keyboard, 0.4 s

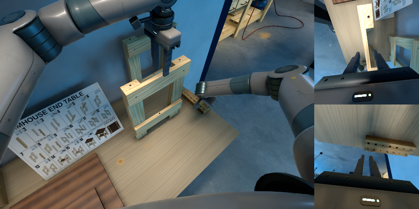R 336 804 591, 41 85 33, -63 0 78, 19. L 13 403 459, 0 100 0, -61 0 80, 53. Base. Head -9 54. Camera 899, 0 82 58, 100 0 0

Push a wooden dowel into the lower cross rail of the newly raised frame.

R> d3 f30 w2
